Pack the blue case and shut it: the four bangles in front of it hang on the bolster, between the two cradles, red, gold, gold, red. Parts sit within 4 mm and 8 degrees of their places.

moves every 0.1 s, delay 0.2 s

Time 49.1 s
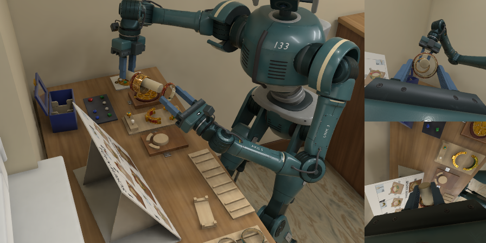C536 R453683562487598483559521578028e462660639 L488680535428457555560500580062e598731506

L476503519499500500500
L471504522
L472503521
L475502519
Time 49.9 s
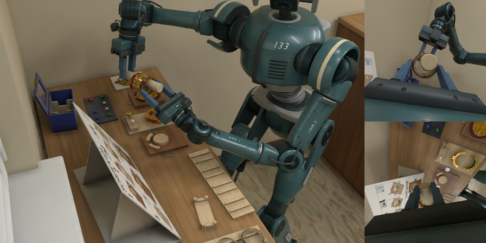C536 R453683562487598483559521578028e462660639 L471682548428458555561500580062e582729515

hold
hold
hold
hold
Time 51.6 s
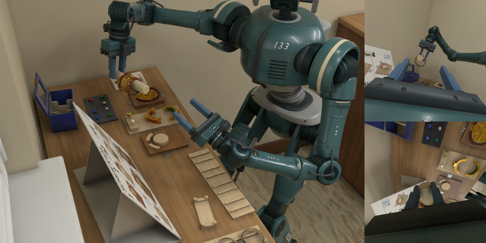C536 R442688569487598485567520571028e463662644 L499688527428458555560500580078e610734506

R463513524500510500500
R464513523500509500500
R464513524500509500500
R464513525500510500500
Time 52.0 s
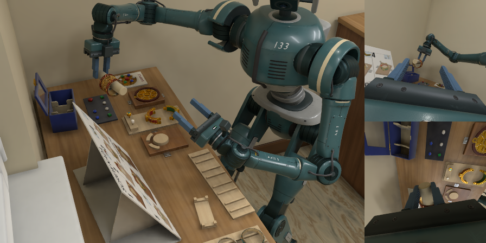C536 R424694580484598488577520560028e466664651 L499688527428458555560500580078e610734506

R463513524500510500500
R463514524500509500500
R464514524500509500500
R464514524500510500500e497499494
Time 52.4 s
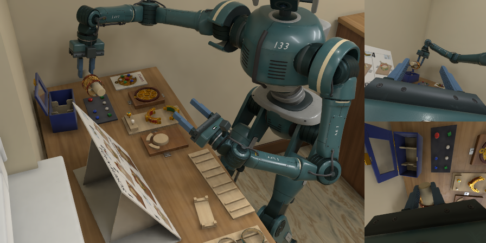C536 R409700591483598490585519549028e466665651 L499688527428458555560500580078e610734506

R463513523499510500500
R463513523499509500500
R464514523500509500500
R466515520500509501500
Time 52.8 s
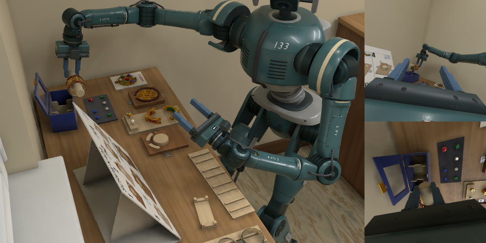C536 R393706601483598492591519536028e464666646 L499688527428458555560500580078e610734506

R474515512500508501500
R483515504500507500500
R492509500
R497503499
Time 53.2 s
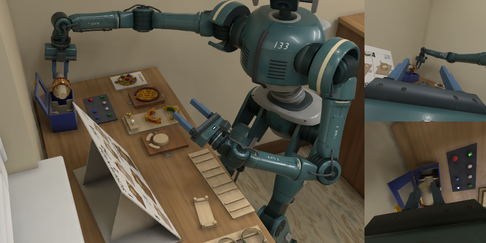C536 R382712607482598495595519525028e462666637 L499688527428458555560500580078e610734506

hold
hold
hold
hold
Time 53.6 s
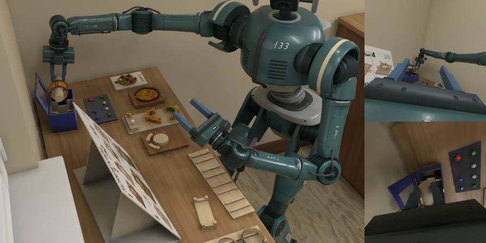C536 R381713607482598495595519525028e461666636 L499688527428458555560501580078e610734506

hold
hold
R500501501
R499503503499501500500
R498508506
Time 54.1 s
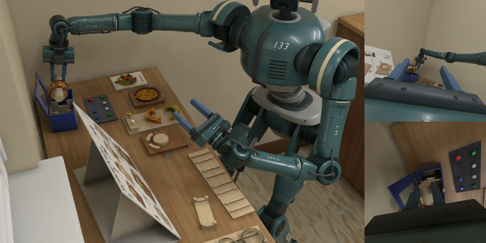C536 R381714607482598495595519525028e461667636 L499688527428458555560501580078e610734506

R497513507
R498521505
R499527501
R500529500
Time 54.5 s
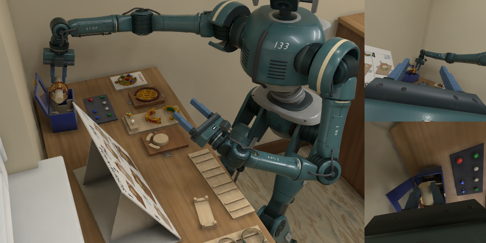C536 R380718610482598495595519524028e461668636 L499688527428458555560501580078e610734506

R500528500
R500523500
R500519500
R500515500
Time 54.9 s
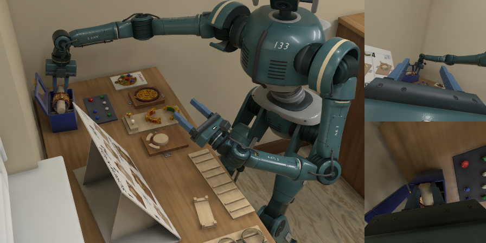C536 R380731610482598495595519524028e462673635 L499688527428458555560500580078e610734506

R500513500
R500509500
R500506500
hold
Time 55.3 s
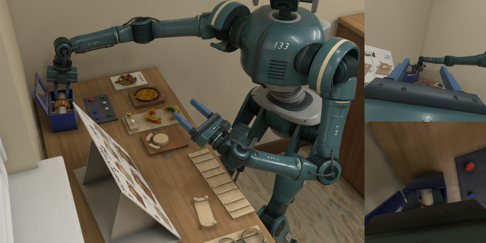C536 R380736610482598495595519524028e462675634 L499688527428458555560501580078e610734506

R500502501500501500510
R500502501500501500507
hold
hold
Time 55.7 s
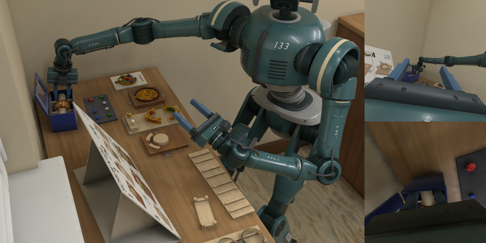C536 R380737610482598495595519523038e462676634 L499688527428458555560501580078e610734506

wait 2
R500495500
R500489500
R500479500
R500471499500500501500
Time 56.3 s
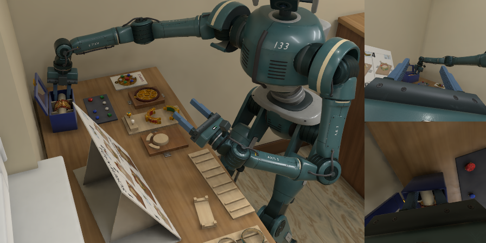C536 R380735610482598495595519523035e462675634 L499688527428458555560501580078e610734506

R500462496500500503500
R500457494500501505500
R500452491501501508500
R498451488501501511496
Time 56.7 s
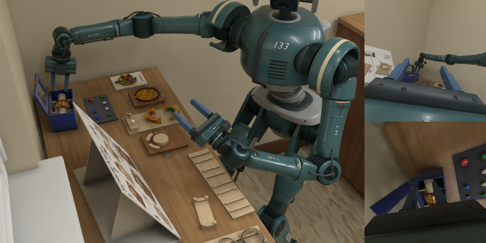C536 R380723609479598495595522523035e462671637 L499688527428458555560501580078e610734506

R493458481501501512500
R487466475501501511500
R481478467501501510500
R478487466501501510500
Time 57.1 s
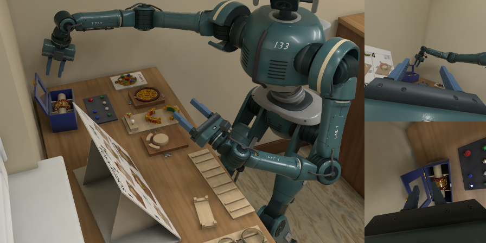C536 R377703601462592497590538522031e462665640 L499687527428458555560501580078e610734506

R481494472501501508500
R487496482501501505500
R494498492500500503500
hold
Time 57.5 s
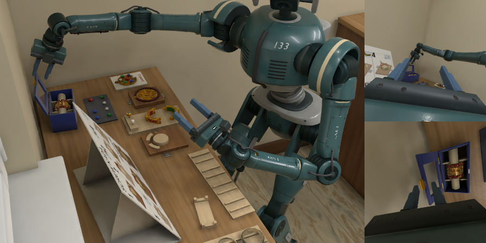C536 R370699590452588499586547521031e460663627 L499688527428458555560500580078e610734506

hold
hold
R498504499
R496507500
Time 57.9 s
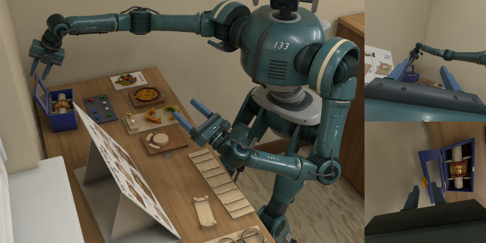C536 R369698589451587498585548521031e460663627 L499687527428458555560501580078e610734506

R493512500501500499500
R492516500501500500495
R495515501
R502511503500500501500
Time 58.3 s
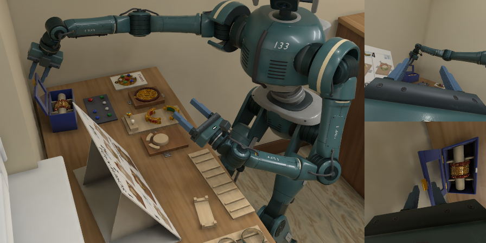C536 R367702589452587498585548522031e460664625 L499687527428458555560501580078e610734506

R512503505499500502500
R521501507499500503500
R528504509500500503500
R532508510500500503500
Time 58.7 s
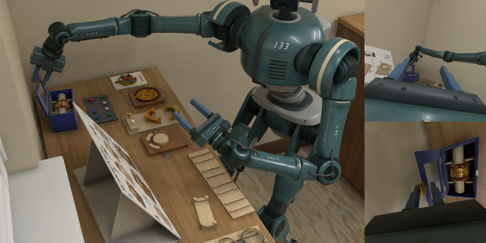C536 R370705590449586498584550521027e460666629 L499688527428458555560501580078e610734506

R533513509499500504500
R532516508498500505500
R529520507499500505500
R527523507499500504500
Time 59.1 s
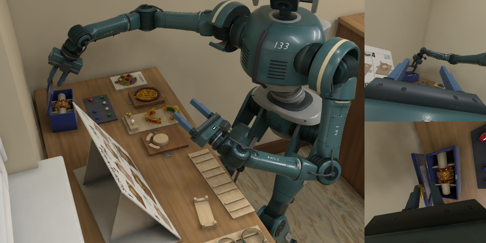C536 R383709594444583497581555521026e465669647 L499688527428458555560501580078e610734506

R523527506499500504500
R518529505498500505500
R511526503499500504500
R507521502499500503500
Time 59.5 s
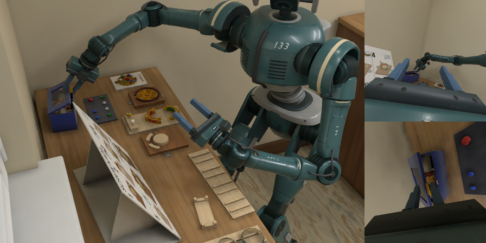C536 R394720596439579495577561520026e470670659 L499687527428458555560501580078e610734506

R503514500
R502508500500500501500
R501504500
hold
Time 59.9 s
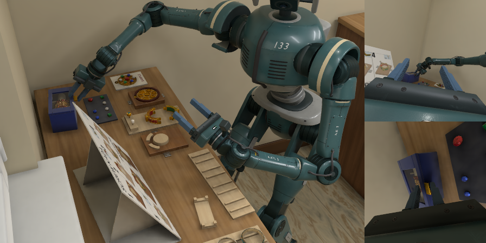C536 R397728597435576494574564519026e472671662 L499687527428458555560501580078e610734506

hold
hold
R501498500500500500503
R503496500
R506492500
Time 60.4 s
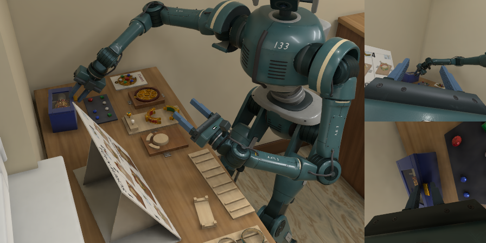C536 R397728597435576494574564519028e472671662 L499688527428458555560501580078e610734506

R507487501500500500530
R506477501
R504467501
R502461500
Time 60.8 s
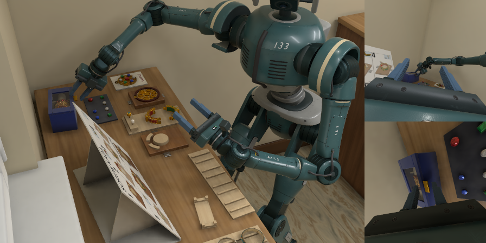C536 R399725597435576494574564519038e473670663 L499688527428458555560501580078e610734506

R501460500
R501465500
R500472500
R500481500
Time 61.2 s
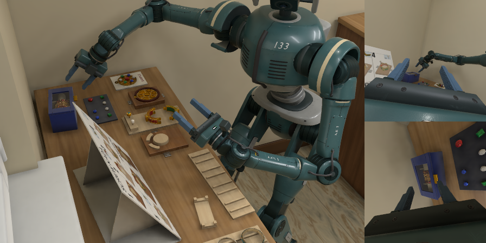C536 R400710597435576494574564519059e474667665 L499688527428458555560501580078e610734506

R500489500
R500495500
hold
hold
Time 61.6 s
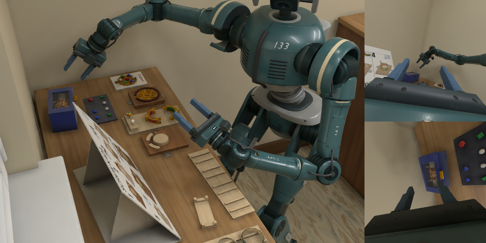C536 R400701597435576495574564519059e473666665 L499688527428458555560501580078e610734506

hold
R500500500
hold
hold
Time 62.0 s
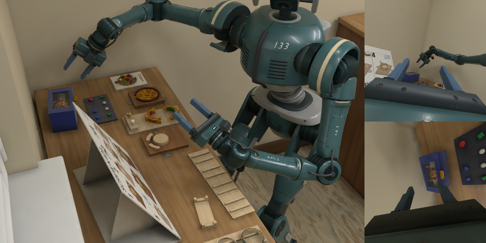C536 R400700597435576495574564519059e473666665 L499687527428458555560501580078e610734506

hold
hold
hold
hold
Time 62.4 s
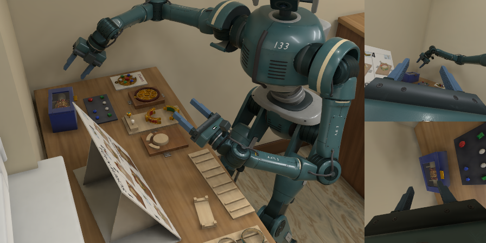C536 R400700597435576495574564519059e473666665 L499688527428458555560501580078e610734506

done
